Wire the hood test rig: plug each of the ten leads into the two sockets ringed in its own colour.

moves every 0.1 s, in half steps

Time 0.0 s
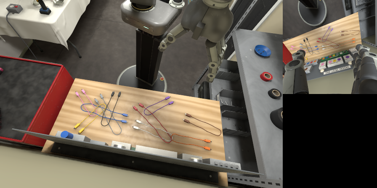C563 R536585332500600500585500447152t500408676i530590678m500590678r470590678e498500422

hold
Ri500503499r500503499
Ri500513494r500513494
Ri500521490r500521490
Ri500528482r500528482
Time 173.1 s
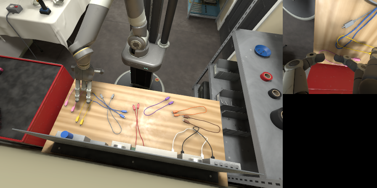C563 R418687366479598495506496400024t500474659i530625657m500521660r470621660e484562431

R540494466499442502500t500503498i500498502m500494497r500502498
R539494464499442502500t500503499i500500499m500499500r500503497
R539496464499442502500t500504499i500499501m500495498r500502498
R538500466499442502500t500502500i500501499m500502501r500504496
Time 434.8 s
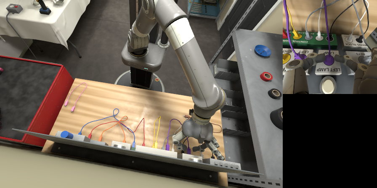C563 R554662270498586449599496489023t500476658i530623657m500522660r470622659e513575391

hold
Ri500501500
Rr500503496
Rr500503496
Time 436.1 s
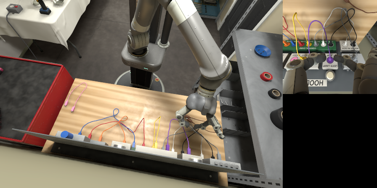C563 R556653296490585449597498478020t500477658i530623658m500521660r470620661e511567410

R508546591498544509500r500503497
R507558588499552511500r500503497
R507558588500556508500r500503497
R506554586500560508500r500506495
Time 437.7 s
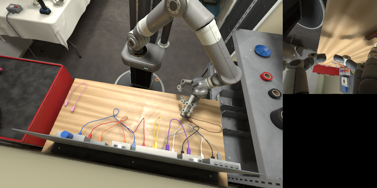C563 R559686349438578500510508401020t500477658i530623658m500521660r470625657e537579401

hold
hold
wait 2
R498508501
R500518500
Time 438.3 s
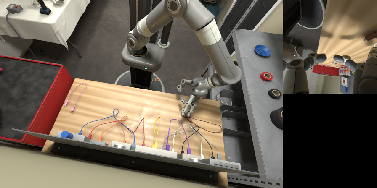C563 R559686349438578500510508401020t500477658i530623658m500521660r470625657e537579400

R500528500
R500532500
R500528500
R499520502
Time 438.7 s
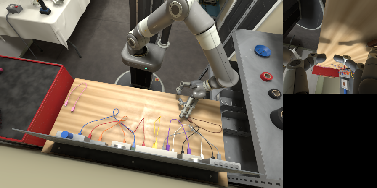C563 R559693349438578500510509401020t500477658i530623658m500521660r470625657e539581398

R493510510i500502498
R485506519i500502498
R475502528
R467500537i500501499
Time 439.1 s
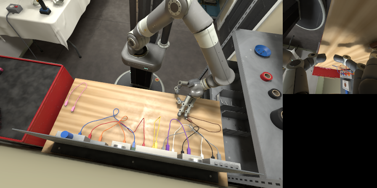C563 R556694353438579499511507401020t500477658i530627655m500521660r470625657e537579400

R464500540504500501500i500501499
R466502539
R467502537i500501499
R467500537
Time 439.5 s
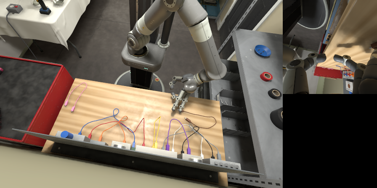C563 R549694361438579499511508401020t500477658i530628653m500521660r470625657e531574405

R467500539i500499500
R469500536i500498501
R473500531
R479498523i500498501
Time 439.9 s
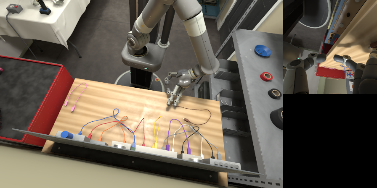C563 R542694369438579499511508401020t500477658i530626655m500521660r470625657e527571410

R489482512i500498501
R495468504
R500476500i500503497
R500492500
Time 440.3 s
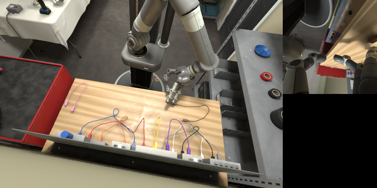C563 R541689370438579500511509401020t500477658i530620661m500521660r470625657e523569413

Ri500505496
hold
Ri500504496
Ri500501499
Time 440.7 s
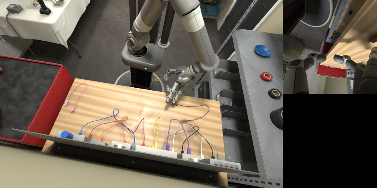C563 R541689370438578501510509401020t500477658i530624657m500521660r470625657e523569413

hold
hold
hold
hold
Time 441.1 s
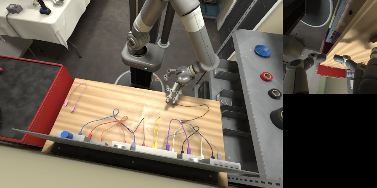C563 R541689370438578501510509401020t500477658i530625657m500521660r470625657e523569413

R511488482499504496500
R525476464496510493500
R537480441492518488500
R547492426491524484500
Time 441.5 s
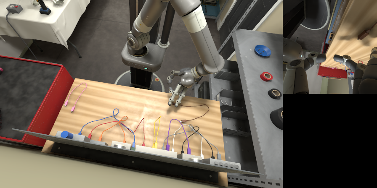C563 R546686363442582503503505400020t500477658i530624657m500521660r470625657e524570410

R547506424492528486500
R541516432490530488500
R535522442491532490500
R531526447491532490500
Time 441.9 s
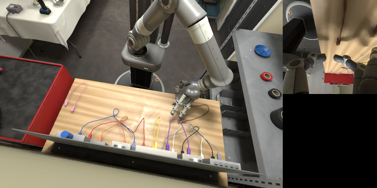C563 R556688348451587510480500402020t500477658i530624657m500521660r470625657e530576400

R525530455491528492500e525524470
R516530470494520493500
R508518485
R501506496498502499500
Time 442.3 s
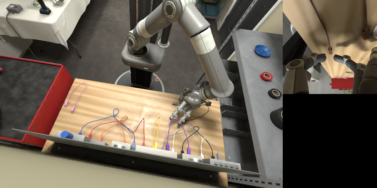C563 R560694341457589513466497406020t500477658i530624657m500521660r470625657e534580394

hold
hold
hold
hold
hold
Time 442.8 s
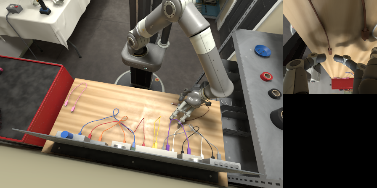C563 R560694341457589513466497406020t500477658i530624657m500521660r470625657e534580395

R498506501501500502500
R496516501501500504500
R494524500502500506500
R492526500502502508500
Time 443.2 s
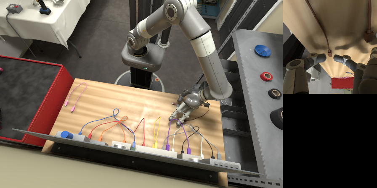C563 R559698341454588514465496406020t500477658i530624657m500521660r470625657e535582393

R492524502
R496520501501500502500
R496514501
R498510501
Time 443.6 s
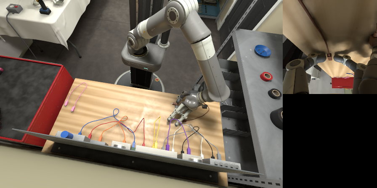C563 R558702341452587514465496406020t500477658i530626656m500521660r470625657e537584391

Ri500499500
Ri500499501
Ri500498502
hold
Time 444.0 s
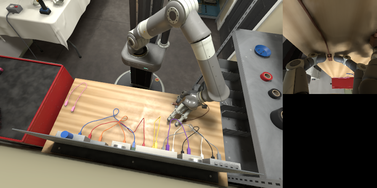C563 R558702341452587513465495406020t500478658i530627655m500521660r470625657e538584391

Ri500497503
Rt500499500i500498502
Ri500497503
R500502500502500501500
hold
Ri500497502
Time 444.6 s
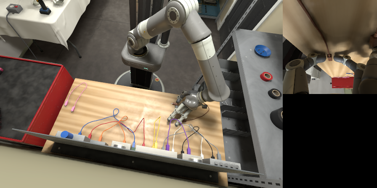C563 R558702341452587513465495406020t500477658i530626656m500521660r470625657e538584391

hold
Rt500504500i500498502m500496500
Rt500505500i500499501m500495500
Rm500495500
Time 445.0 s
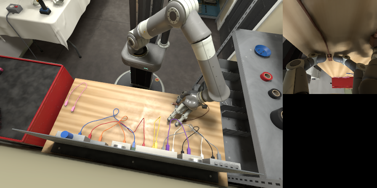C563 R558702341452587513465495406015t500479658i530627655m500518660r470625657e538584391

Rt500504500m500495500
Rt500503500m500495500
Rt500502498i500499501m500494497r500499500
Rt500510493i500496504m500482488r500497503
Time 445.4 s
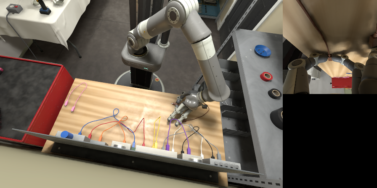C563 R558702341452587513465494406009t500482658i530625656m500515661r470624657e538584391

Rt500518487i500492507m500471478r500493506
Rt500520487i500490509m500469476r500492506
Rt500520487m500468476r500491507
Rt500520488r500492506
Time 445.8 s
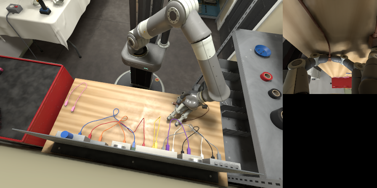C563 R558702341452587512465494406006t500484656i530623658m500513659r470615665e538584392

Ri500489509r500492505
Ri500489509r500493505
hold
Ri500488509m500467476r500494503
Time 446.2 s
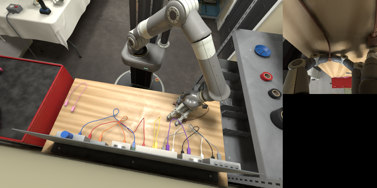C563 R558702340452587512465493407006t500484656i530621660m500513659r470608670e538584392

Ri500504496r500508494
Ri500506494r500512491
Rr500518487
Ri500496504r500515488
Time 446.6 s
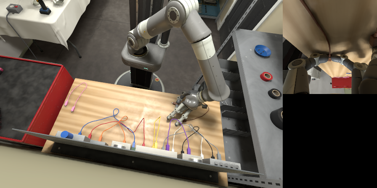C563 R558702341452587513465494406006t500484657i530626655m500513660r470616664e538584392

Ri500493507
Ri500493507
Ri500491508
hold
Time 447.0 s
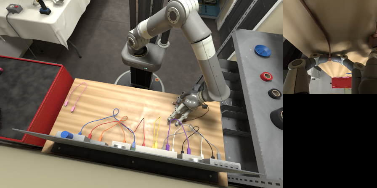C563 R558702341452587513465494406006t500484657i530624658m500513660r470626656e538584392

hold
hold
R488482503505496496500
R478458504505490494500
R464434504506486492500i500504496
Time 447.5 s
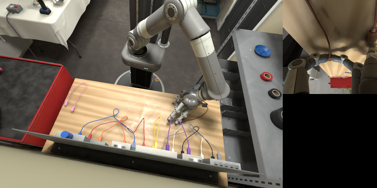C563 R556698341453588511469496405006t500484657i530618663m500513660r470626656e534581394

R451420504507484490500
R440418503510484485500
R432424503512484484500i500505496
R426430503516486483500
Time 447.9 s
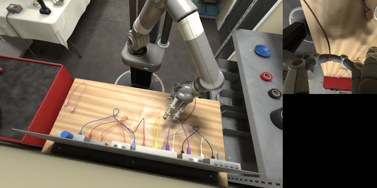C563 R543680342461592512481505402006t500484657i530621661m500513660r470626656e519570404

R424436503518488482500
R420440502517488480500
R416444504519490480500
R414448504520490482500
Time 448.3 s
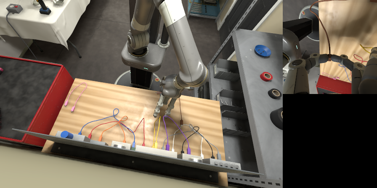C563 R526667343475594521493520402006t500484657i530624658m500513660r470626656e507565413

R412452505518490482500
R410456507516490483500
R409460510514490483500
R408464512512490484500
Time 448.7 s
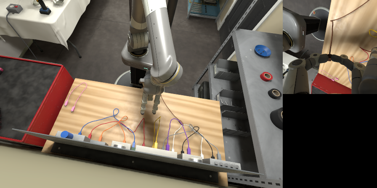C563 R506657345486594530504531405006t500484657i530624657m500513660r470626656e500564417

R406468513511488482500
R404472515510488483500
R403476516508488483500
R403480518508486483500
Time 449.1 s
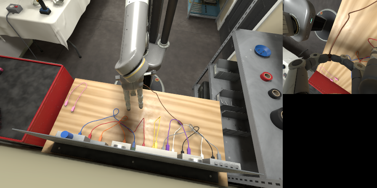C563 R485650348497593536517536408006t500484657i530624657m500513660r470626656e496563419

R403482518506486486500
R403484518506486486500
R403486518507484488500
R403488516505480490500
